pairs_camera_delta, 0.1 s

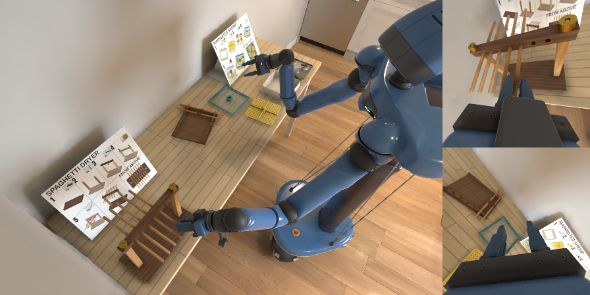R 127 -401 1434, -79 9 61, -20 -97 -12, 44. L -139 278 991, -82 23 52, 46 -28 84, 19. Base. Camera 1234, 4 -59 -81

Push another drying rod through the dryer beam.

R: position x=+0 y=+0 z=+0 | L: position x=+8 y=-8 z=-7 grip=+5 | base forward=+0 left=+0 turn_left=+0.0
